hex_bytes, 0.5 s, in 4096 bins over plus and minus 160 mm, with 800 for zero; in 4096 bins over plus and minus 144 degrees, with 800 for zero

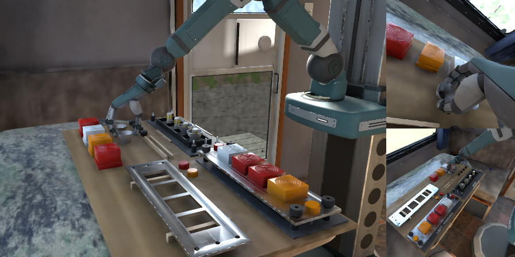R -196 319 988, 1 99 -11, -100 0 -9, 40, tips 15 19 124, 24 74 125, 6 74 125. Base. Camera 681, 0 30 95, 100 0 0

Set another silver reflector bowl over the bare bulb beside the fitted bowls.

7CF7495CF7FE7FF80BBD0800800800800800800800800800800800800
